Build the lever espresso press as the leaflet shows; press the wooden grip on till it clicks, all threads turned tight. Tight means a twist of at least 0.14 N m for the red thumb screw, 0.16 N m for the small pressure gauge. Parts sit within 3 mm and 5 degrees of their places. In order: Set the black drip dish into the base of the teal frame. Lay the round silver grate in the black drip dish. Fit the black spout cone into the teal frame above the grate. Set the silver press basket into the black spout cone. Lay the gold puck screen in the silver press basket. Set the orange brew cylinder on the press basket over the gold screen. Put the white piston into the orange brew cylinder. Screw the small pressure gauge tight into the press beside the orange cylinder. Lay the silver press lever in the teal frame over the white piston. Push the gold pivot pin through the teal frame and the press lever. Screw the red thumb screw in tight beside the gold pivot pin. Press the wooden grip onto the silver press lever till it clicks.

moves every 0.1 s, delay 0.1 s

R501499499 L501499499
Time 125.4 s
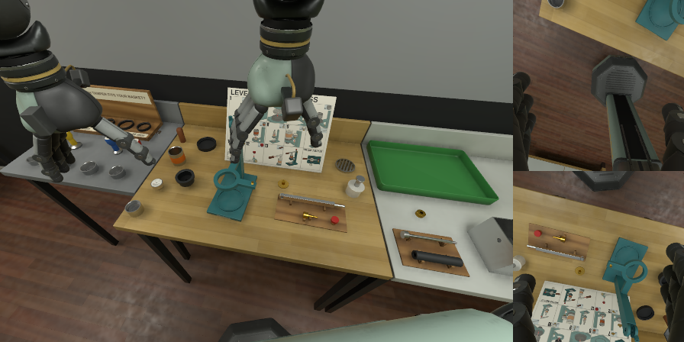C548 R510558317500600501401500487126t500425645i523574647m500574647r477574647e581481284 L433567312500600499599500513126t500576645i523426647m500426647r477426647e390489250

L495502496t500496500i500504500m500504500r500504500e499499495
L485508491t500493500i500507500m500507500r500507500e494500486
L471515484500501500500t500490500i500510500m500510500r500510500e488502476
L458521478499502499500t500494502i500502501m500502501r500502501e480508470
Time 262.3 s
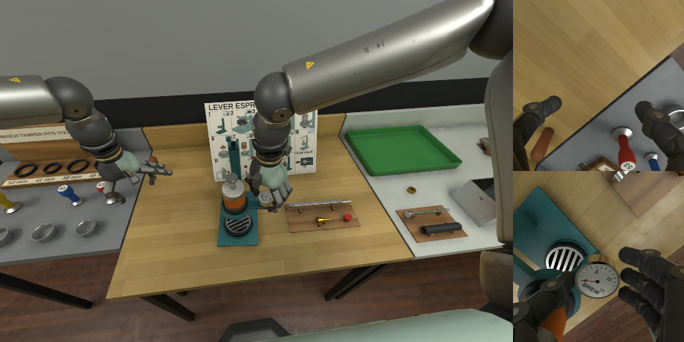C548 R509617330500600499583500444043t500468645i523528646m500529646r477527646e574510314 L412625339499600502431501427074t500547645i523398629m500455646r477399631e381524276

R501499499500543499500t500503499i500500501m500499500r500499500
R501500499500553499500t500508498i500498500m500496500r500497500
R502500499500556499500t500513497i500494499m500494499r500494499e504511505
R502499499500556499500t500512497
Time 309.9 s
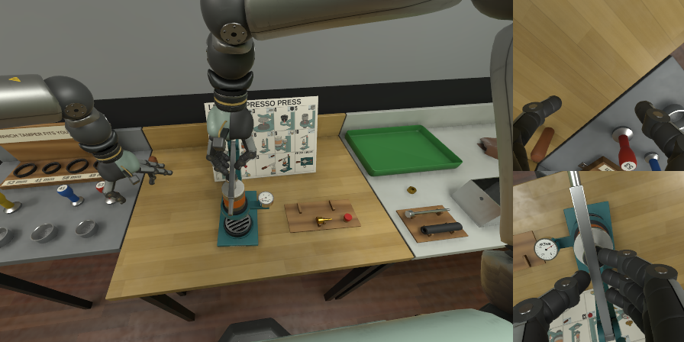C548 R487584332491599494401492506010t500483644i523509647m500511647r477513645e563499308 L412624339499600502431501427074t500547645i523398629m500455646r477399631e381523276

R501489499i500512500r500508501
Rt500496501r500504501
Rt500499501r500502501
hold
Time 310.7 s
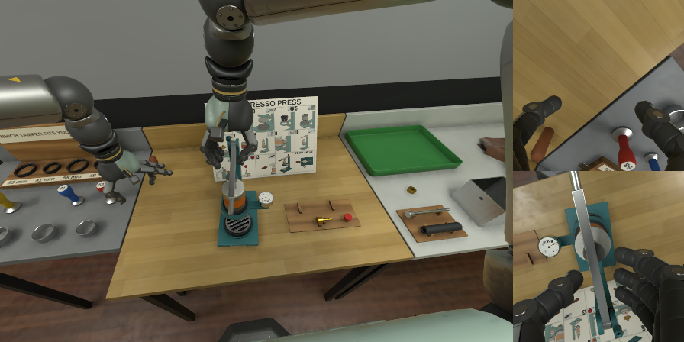C548 R487581332491599494401492506035t500473647i523527648m500526648r477527648e563497306 L412624339499600502431501427074t500547645i523398629m500455646r477399631e381524276

Rt500458498i500561485m500543497r500562485
Ri500540484m500530495
Rt500480495i500517490r500517490
Rt500488496i500512491r500512491
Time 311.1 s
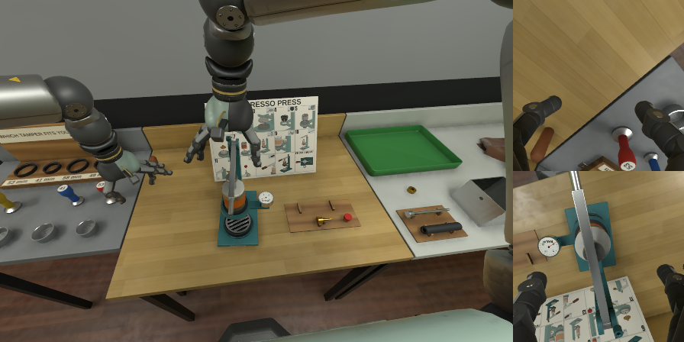C548 R487581332491599494401492506120t500433647i523592637m500570648r477592637e563497306 L412624339499600502431501427074t500547645i523398629m500455646r477399631e381523276

Rt500493498i500509493r500509493
Rt500496499
Rm500501500
R505498499500498500500t500504500m500496500
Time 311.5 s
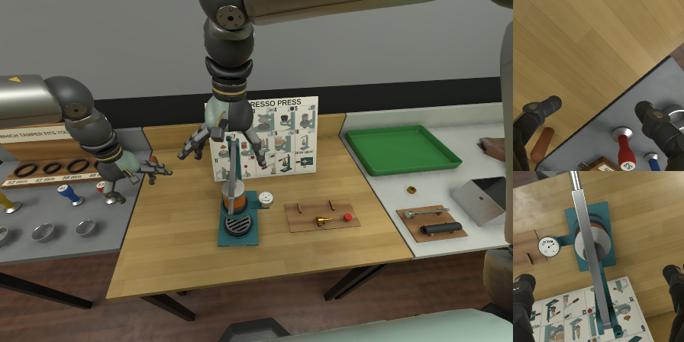C548 R487581332491599494401492506126t500425645i523602630m500573647r477602630e563497306 L412624339499600502431501427074t500547645i523398629m500455646r477399631e381523276

R512497500500494501500t500508500m500493500
R518496502501489501500t500511500m500490500
R522497502502486501500t500511500m500490500
R526499502503483501500t500509500m500489500
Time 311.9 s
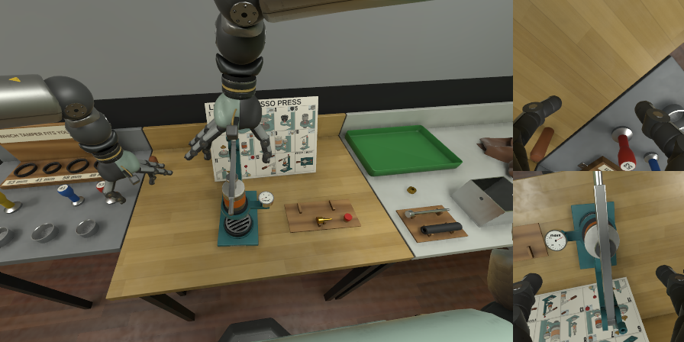C548 R492580333491599494401491495113t500434645i523602630m500565647r477602630e567496306 L412624339499600502431501427074t500547645i523398629m500455646r477399631e381523276

R531501503503479501500t500507500m500489500e520494492
R533503504503476501500t500506500m500489500
R532507503504476501500t500506500m500489500
R530511502504478500500t500507499m500489497
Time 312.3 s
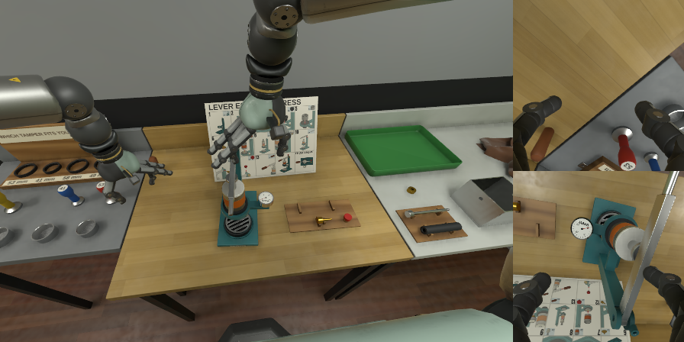C548 R504581335492600496408491463092t500442646i523602630m500552647r477602630e576494302 L412625339499600502431501427074t500547645i523398629m500455646r477399631e381524276

R529513502503478500500t500507499m500489492
R527515501503479500500t500508499m500489488
R528519500503480499500t500508499m500490487e514503497
R528522499502480499500t500509496m500490491e513504498
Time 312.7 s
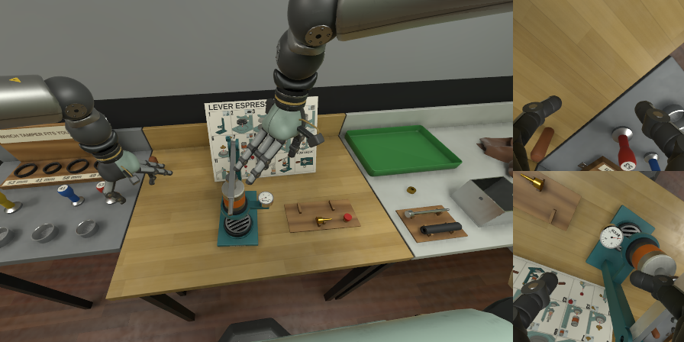C548 R516588336493600498424493435069t500450645i523602630m500536637r477602630e585495300 L412625339499600502431501427074t500547645i523398629m500455646r477399631e381524276

R527523499502480499500t500509492m500490495e515509501
R528525498502481499500t500509489m500489498e520518506
R528527497502482499500t500510487m500490500e523526510
R527528497501483499500t500510491m500495500e522527509
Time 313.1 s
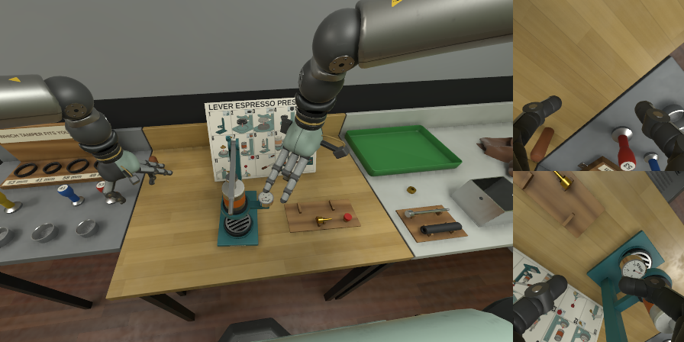C548 R528598336495600499446497416045t500462636i523602630m500524631r477602630e593499300 L412624339499600502431501427074t500547645i523398629m500455646r477399631e381524276

R526529497501483499500t500509495m500495500e521528508
R524529496501484499500t500507498m500496500e519525506
R524530495501484499500t500506500e517523504
R523530495501485499500t500507500e517526504
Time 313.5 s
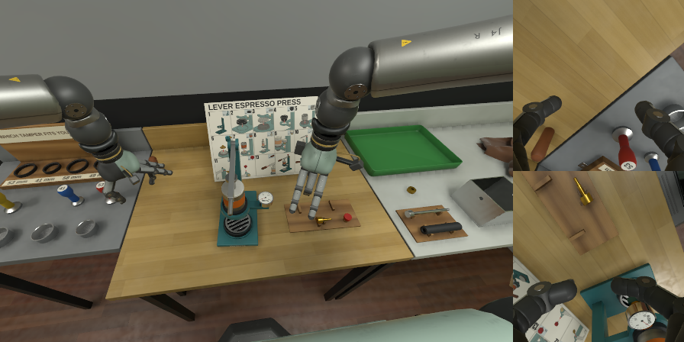C548 R539611335496600499469498405029t500472628i523602630m500518631r477602630e603511303 L412624339499600502431501427074t500547645i523398629m500455646r477399631e380524276

R522531494501486499500e515526503
R521531495501487499500t500505500e513525503
R519531495501487499500t500504500e513527503
R516529495501488499500t500504500
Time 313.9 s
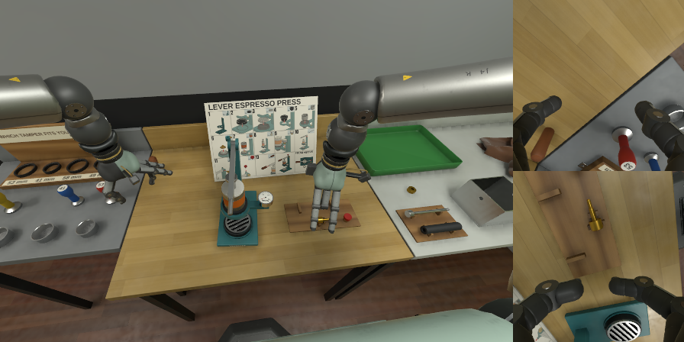C548 R548625334498600500490500401022t500478629i523602630m500517631r477602630e610522304 L412624339499600502431501427074t500547645i523398629m500455646r477399631e380524276

R514528494500490499500t500500499m500497499
R510524495500491499500t500503498i500496503m500493497r500498502e505521503
R507519497500493499500t500499500i500501499m500500499r500500499e505521503
R505516498501495500500t500502501m500502501
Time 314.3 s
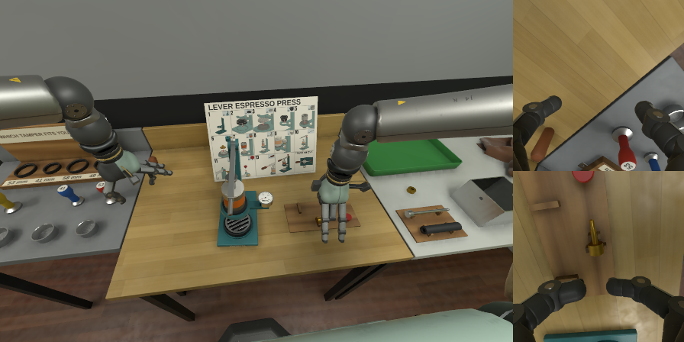C548 R554637332500600499505499400015t500480628i523600631m500513629r477602630e614531305 L412625339499600502431501427074t500547645i523398629m500455646r477399631e380523276

R504513498501497500500t500501501r500502498
R502509498500498500500i500501499m500502501r500504496
R500503499r500504496
hold
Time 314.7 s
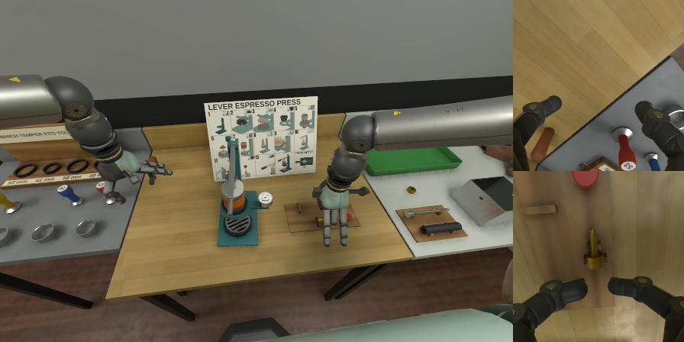C548 R555642332500600500509500400018t500481629i523603629m500516631r477600632e615536305 L412624339499600502431501427074t500547645i523398629m500455646r477399631e380524276

Rr500504496
Rr500504496
hold
R501501499
R501509500
R501518502e496514506
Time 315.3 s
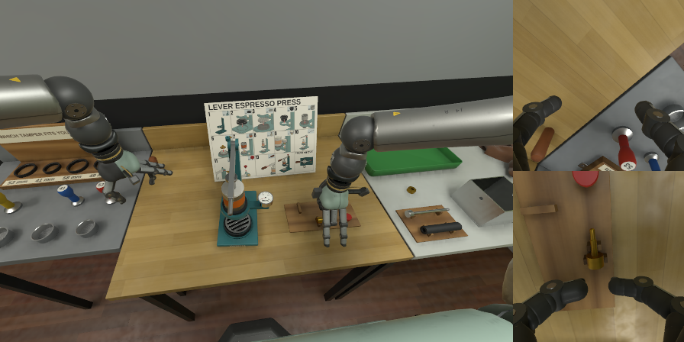C548 R555642332500600500509500400018t500481629i523603629m500517631r477599632e615536305 L412624339499600502431501427074t500547645i523398629m500455646r477399631e380524276

R501523502e497521506
R501522500e497520505
R501516499
R500509499
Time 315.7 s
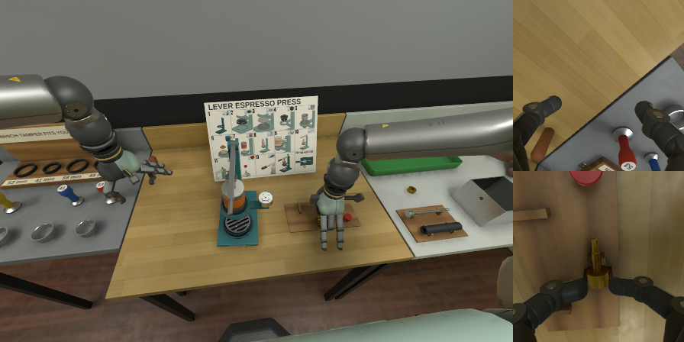C548 R555652333500600499509499400018t500481629i523603629m500517631r477599632e614543307 L412624339499600502431501427074t500547645i523398629m500455646r477399631e380524276

R500504498
R500501499
hold
Rt500502500m500498500r500503497
Rt500505500m500495500
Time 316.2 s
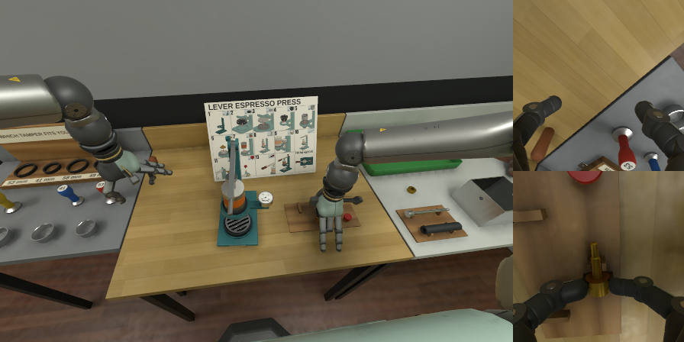C548 R555654333500600500509500400018t500481629i523603629m500517631r477599632e614544308 L412624339499600502431501427074t500547645i523398629m500455646r477399631e380523276

Rt500505500
Rt500501499m500498499
Rt500502497i500497503m500494496r500502498
Rt500505496i500494505m500490494r500499501
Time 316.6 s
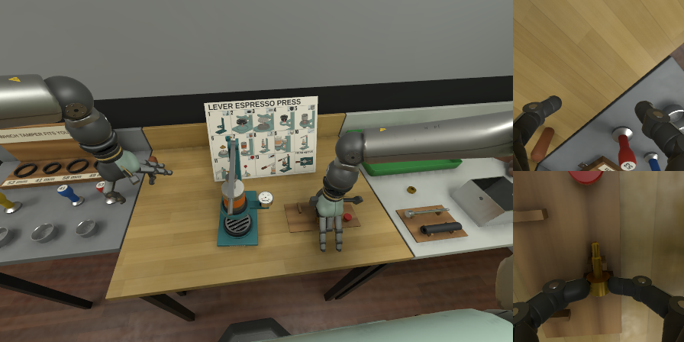C548 R555654333500600500509500400015t500483630i523603629m500516632r477599633e614544308 L412624339499600502431501427074t500547645i523398629m500455646r477399631e380523276

Rt500506496i500494505m500489494r500496503
Rt500507496i500494505r500495504
Ri500494505r500494504
Ri500493505r500494504
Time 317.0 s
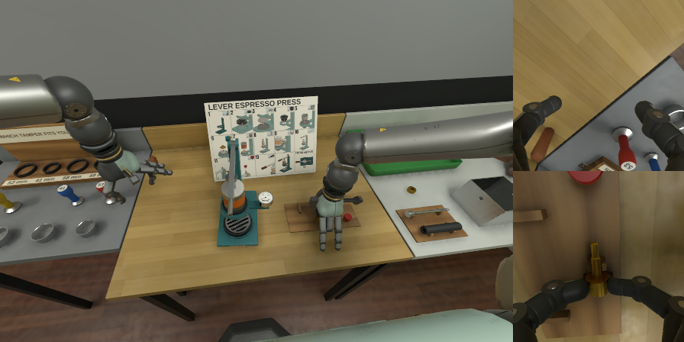C548 R555654333500600500509500400015t500482629i523597634m500515631r477595636e614544308 L412624339499600502431501427074t500547645i523398629m500455646r477399631e380523276

Ri500493505
R500498499i500493504r500494503
R500491499i500494504r500494503
R500482499500502500500i500495503r500494503
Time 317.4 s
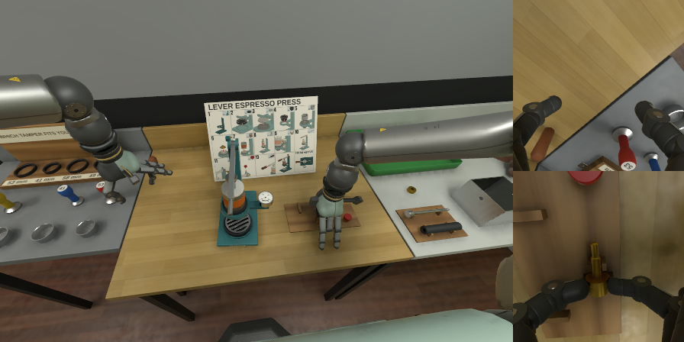C548 R555654333500600500509500400015t500482629i523589640m500515631r477588640e614544308 L412624339499600502431501427074t500547645i523398629m500455646r477399631e380523276

R499474498500509499500i500495503r500494503
R496467498500518499500i500497501r500494503
R490460497499528499500
R485456497497534499500i500498501r500497501e490478503
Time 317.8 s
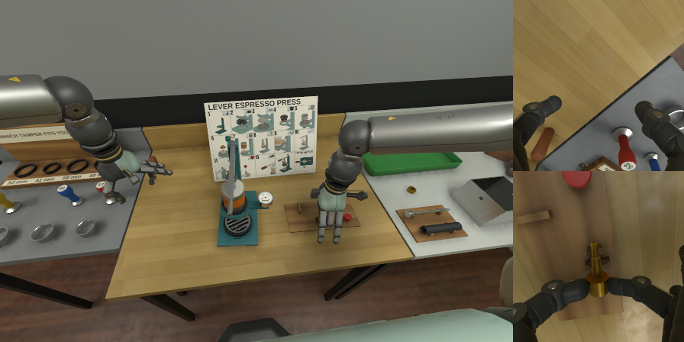C548 R555643333500600500495500400015t500482629i523583643m500515631r477581644e615540306 L412624339499600502431501427074t500547645i523398629m500455646r477399631e380523276

R482457497496536498500i500496502e484469505
R481459499496537497500e479468506
R481463500497537497500e477469505
R480465502497538497500e476467503
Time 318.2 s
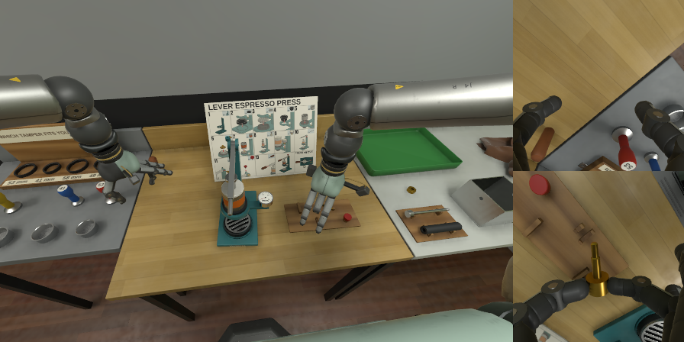C548 R548625332501600495446497416015t500482629i523580645m500515631r477578645e610528307 L412624339499600502431501427074t500547645i523398629m500455646r477399631e380524276

R481467503497537496500e475471503
R481469505497537496500e476478504
R482472506498536496500e476478502
R482473508498537495500e475479502
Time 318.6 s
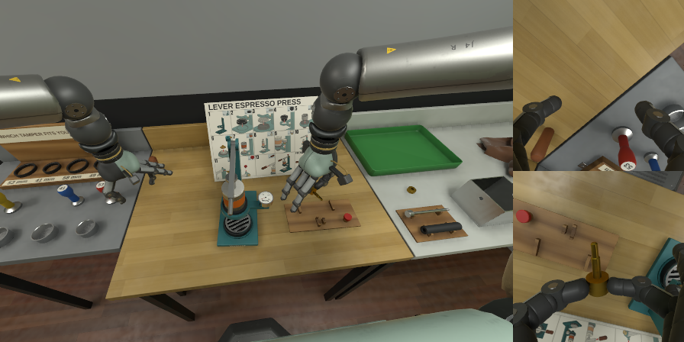C548 R539611333502600490410498457015t500482629i523579645m500515631r477578645e601516308 L412624339499600502431501427074t500547645i523398629m500455646r477399631e381524276

R483475510498536495500e473480501
R483476512499537495500e475485502
R483479512499536495500e475487502
R483480514499537495500e473488502
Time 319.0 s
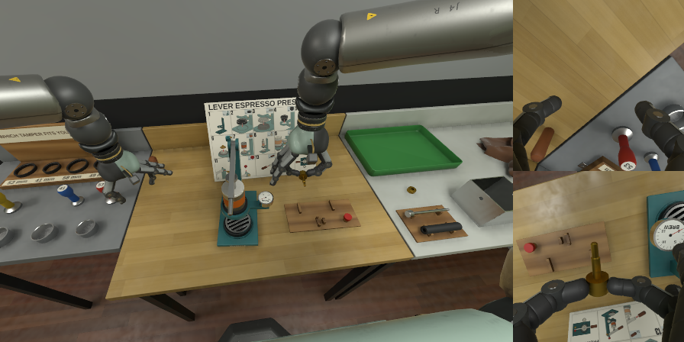C548 R532600337503599487401504510015t500482629i523579645m500515631r477578645e590507308 L412624339499600502431501427074t500547645i523398629m500455646r477399631e381523276

R484482515500536495500e474492504
R484484516500536495500e472492503
R483487517500536495500e470494504
R482489519500537494500e467495504
